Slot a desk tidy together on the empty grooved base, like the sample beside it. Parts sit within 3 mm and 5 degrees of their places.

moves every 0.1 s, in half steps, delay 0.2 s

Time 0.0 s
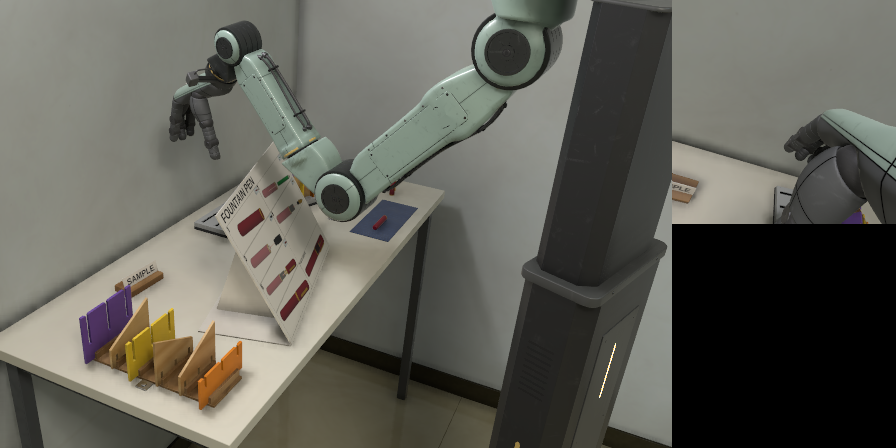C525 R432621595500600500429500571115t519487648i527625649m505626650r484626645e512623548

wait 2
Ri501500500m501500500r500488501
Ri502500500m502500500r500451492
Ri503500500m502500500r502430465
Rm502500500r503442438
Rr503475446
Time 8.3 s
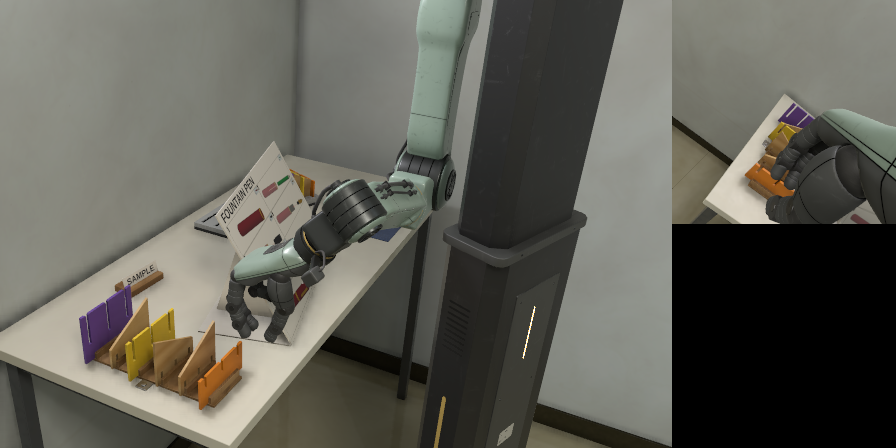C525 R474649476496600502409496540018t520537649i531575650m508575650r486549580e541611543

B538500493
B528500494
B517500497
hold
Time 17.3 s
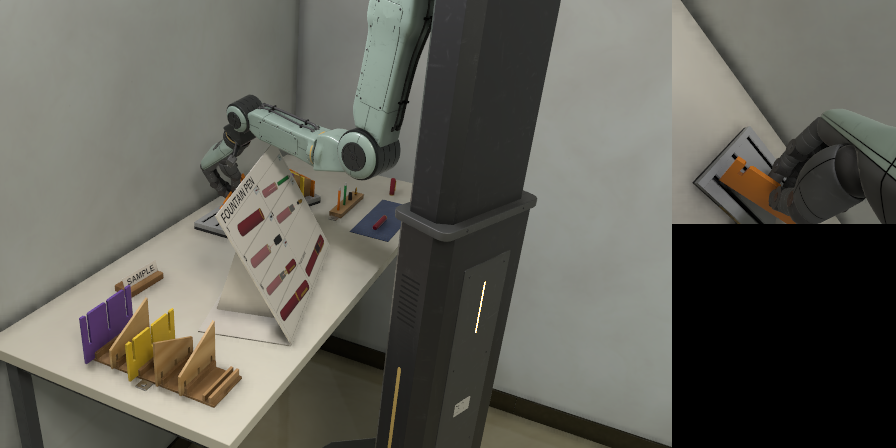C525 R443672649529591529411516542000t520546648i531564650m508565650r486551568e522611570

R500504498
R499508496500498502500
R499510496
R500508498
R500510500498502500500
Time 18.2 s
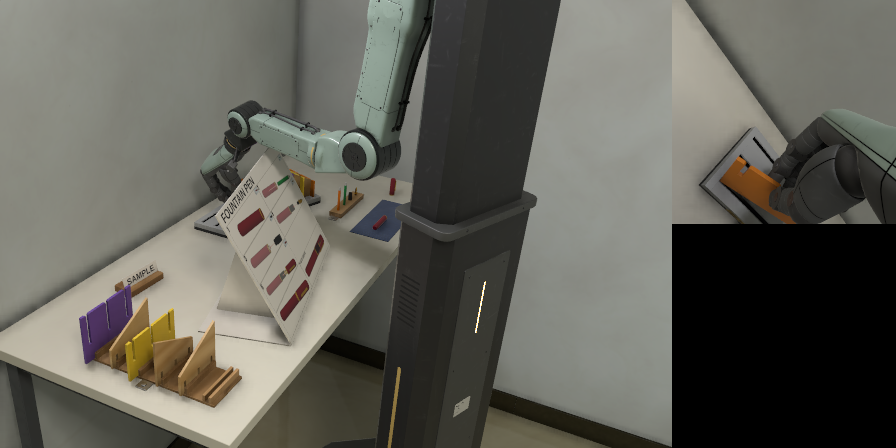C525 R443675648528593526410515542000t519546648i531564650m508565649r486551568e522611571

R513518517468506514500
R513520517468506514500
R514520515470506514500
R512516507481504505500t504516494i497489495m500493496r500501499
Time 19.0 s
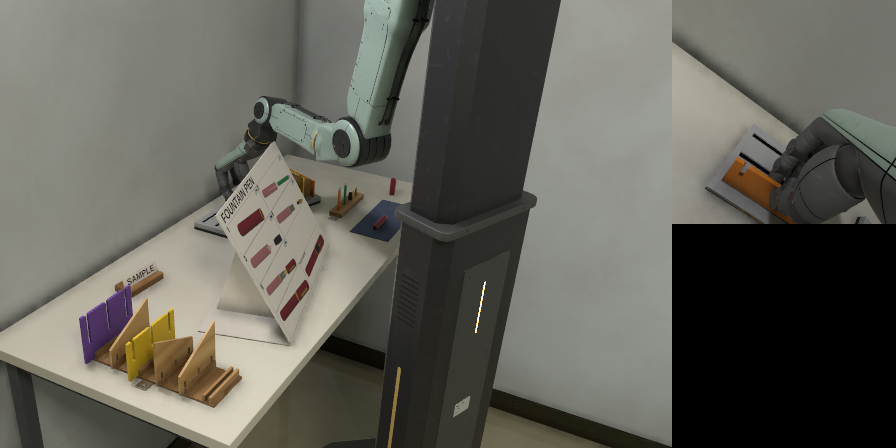C525 R447681653516598492411518543000t519546648i531564650m508564649r486552567e518609581

hold
Ri498491497m499494498
hold
R503506495
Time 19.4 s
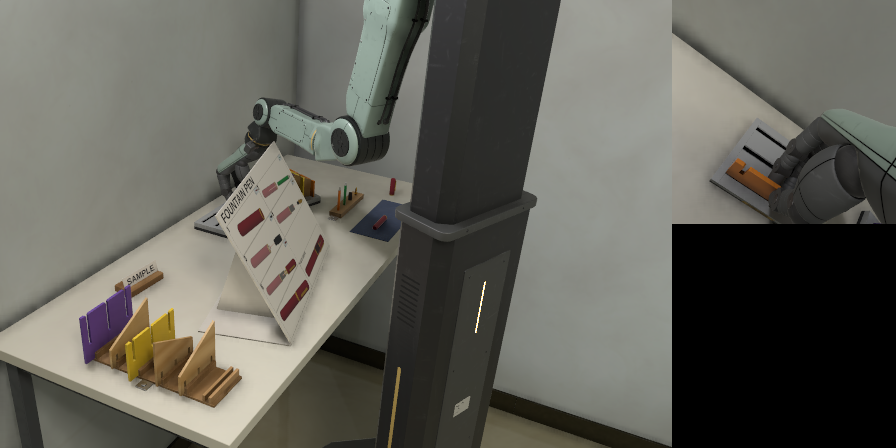C525 R448682653518598491412520543000t519545648i531563650m508564649r486552567e517609581

R505506495
R505506495
hold
hold
R500500500500500500500
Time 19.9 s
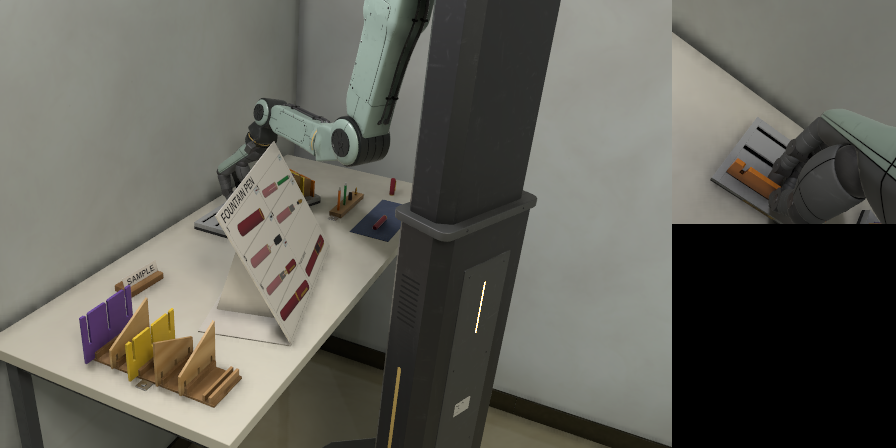C525 R448682653518598491412520543000t519545648i531564650m508564649r486552567e518609581

hold
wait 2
Rt503516495i498491497m499495498
R501502498t501507498i499496499m500498499
R505504495498500499500t500499500i500501500m501500500
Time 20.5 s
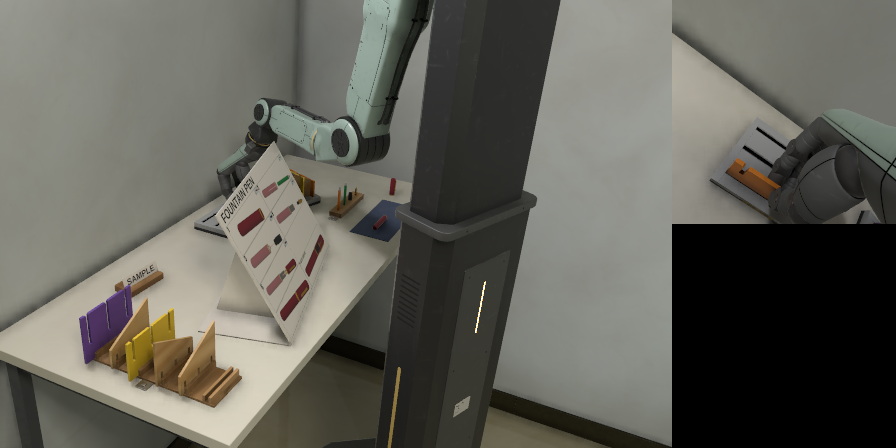C525 R448682653518598491412520543000t519545648i531564650m508564649r486552567e518609581

Rm500501500
hold
Rt501500500i500501500m500501500
Rt501499500i500502500m500502500
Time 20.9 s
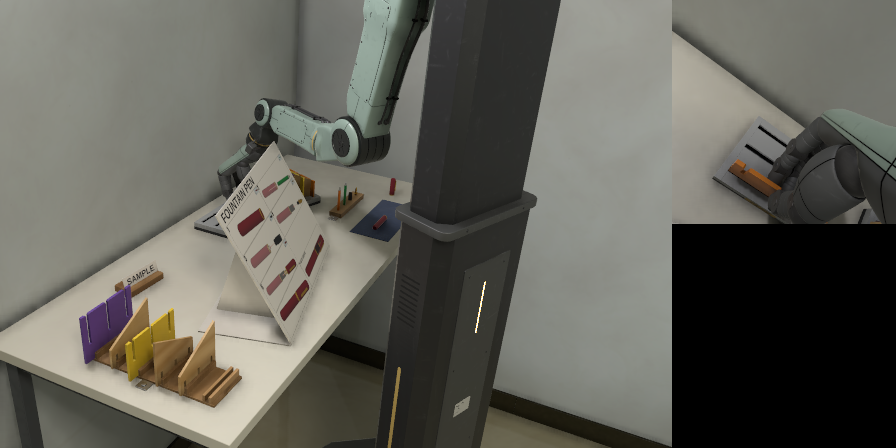C525 R449683652518598490412521543004t519543649i531565650m508566649r486552567e518609581

Rt501495500i500508500m500507500r500499502
Rt500493500i499511499m500509500r500498506
Rt500495500i500507500m500506501r500499506
Rt500499500i500502500r500499507
Rr500499506
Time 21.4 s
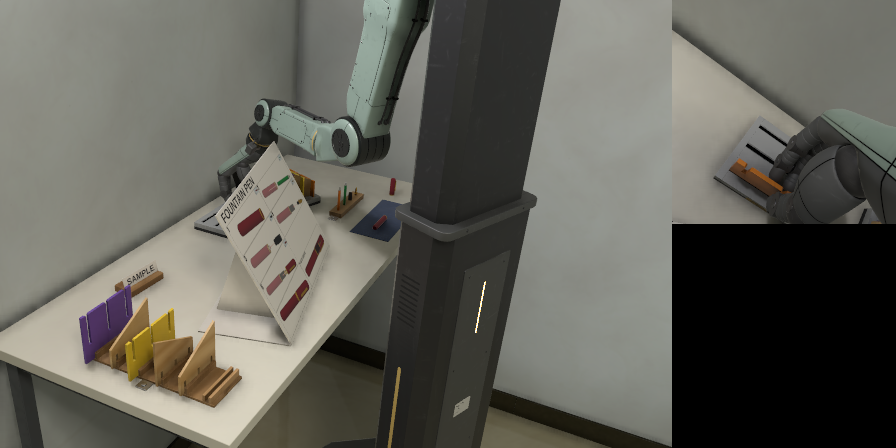C525 R449683652518598490412521542018t519537649i531574650m508574649r486550571e518609581

Rr500499505
Rr500499503
R500498500
R500496500r500500501
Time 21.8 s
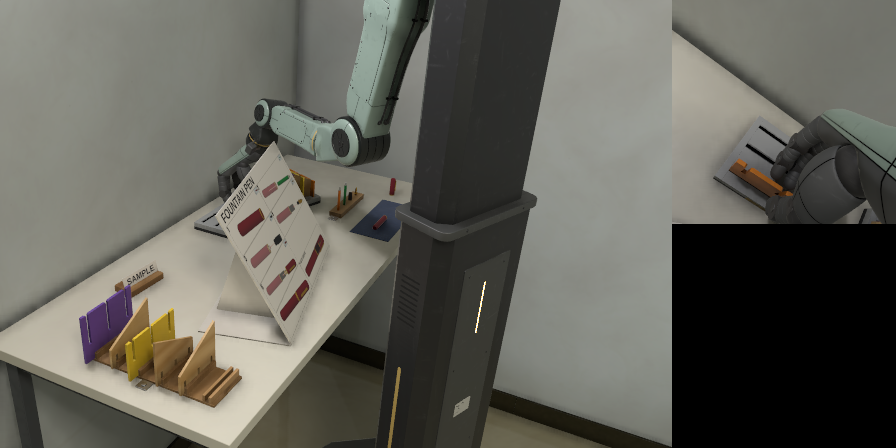C525 R449683652518598490412521542018t520537649i531575650m508575650r486549578e518609581

R500494498
R500486498
R500476500
R497464488
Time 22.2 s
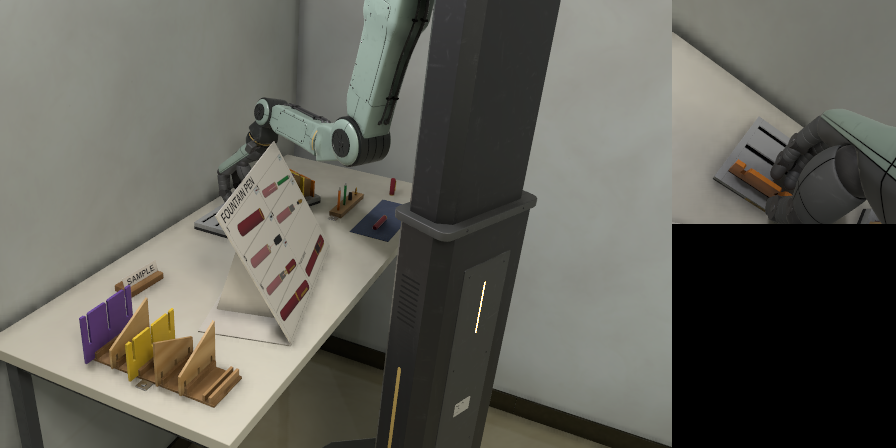C525 R449681652518598490412521543018t520537649i531575650m508575650r486549580e518609580

R494454468
R487456439502500500500
R478468413503500497500
R476480397
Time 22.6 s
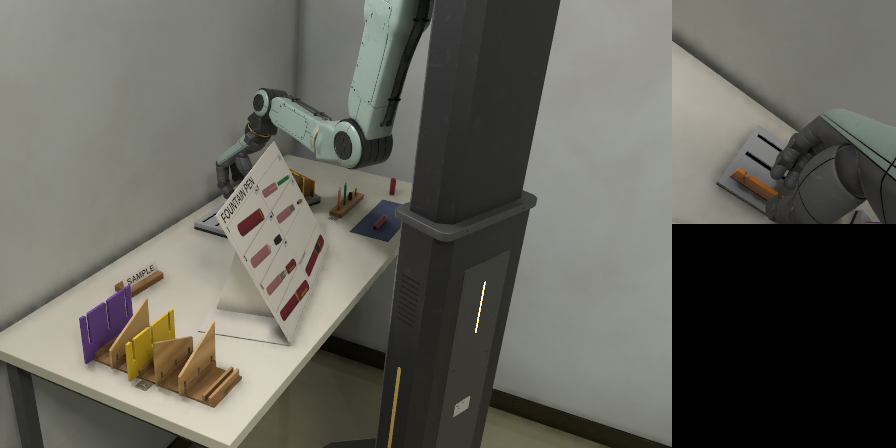C525 R448673647518598490412520543018t520537649i531575650m508575650r486549580e520610575

R475486393502502500500
R476490395
R478492394500500500500
R480492394
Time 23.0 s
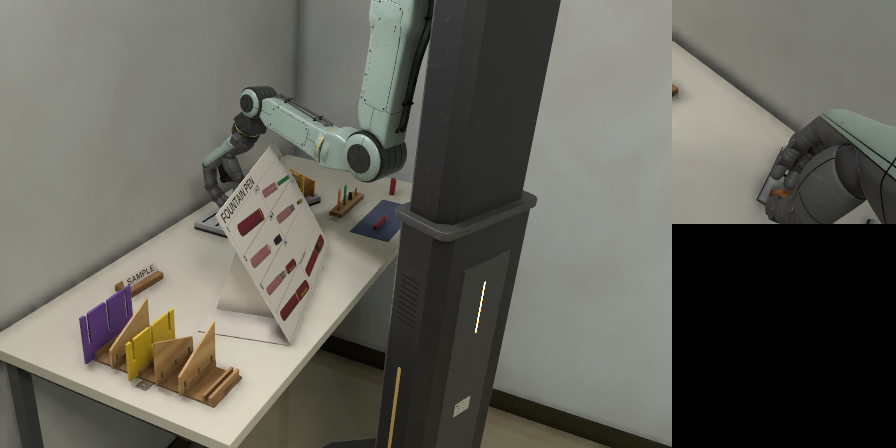C525 R443668625519598493413520544018t520537649i531575650m508575650r486549580e528611565

R480492394500500502500
R480492394
R480492394501498504500
R482492395
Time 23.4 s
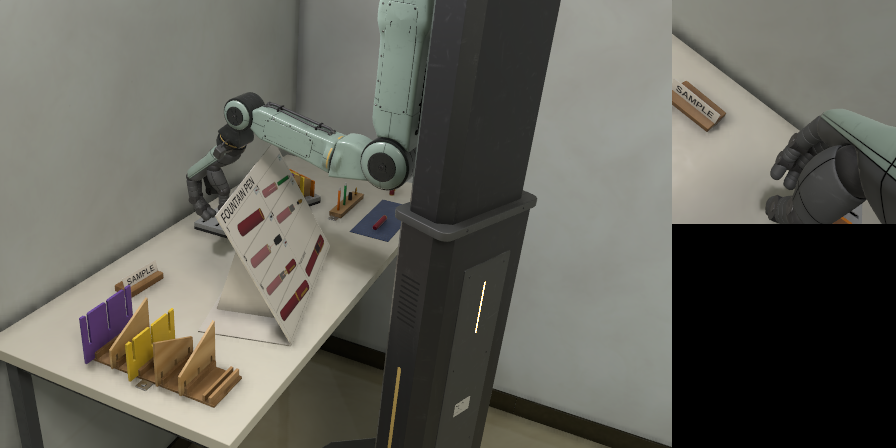C525 R438666601519598495413519545018t520537649i531575650m508575650r486549580e535611561

R482492395499498504500
R484492395500498506500
R483492393500498506500
R483492393500500506500
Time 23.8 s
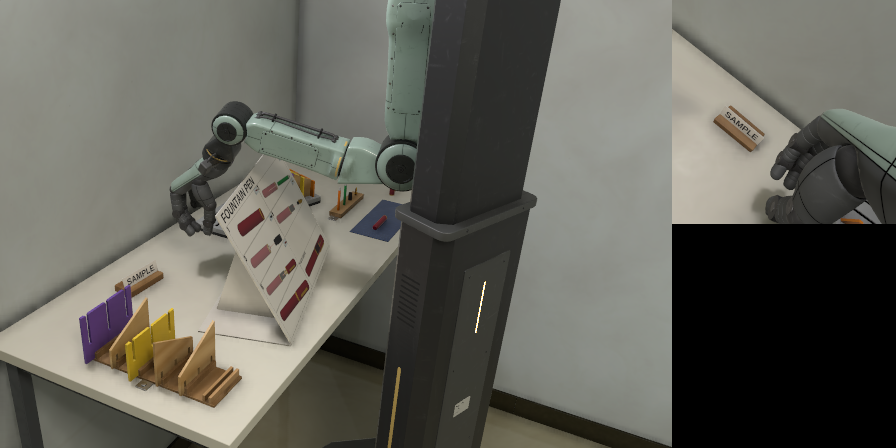C525 R434664578516599496411516544018t520537649i531575650m508575650r486549580e539611562

R485494392500500506500
R485494392500498506500
R486494394500498506500
R488494394500498508500
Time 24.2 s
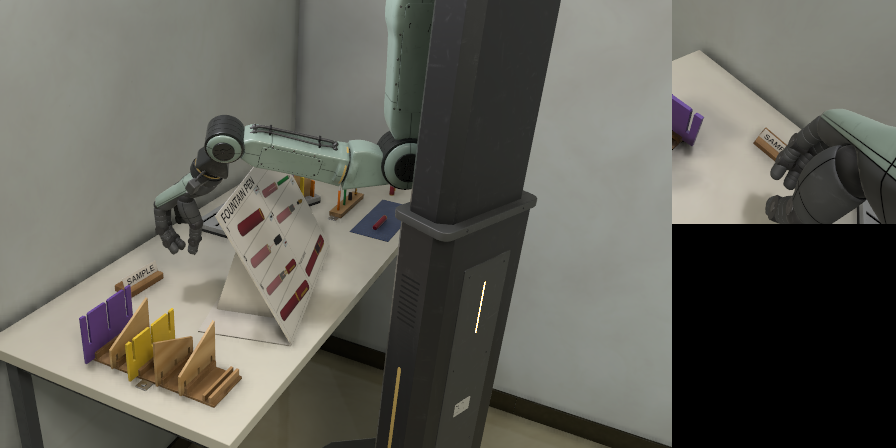C525 R431663554511599498411510544018t520537649i531575650m508575650r486549580e537611564

R489494391500498510500
R492500393502498508500
R492502393502498508500
R493508405500500508500
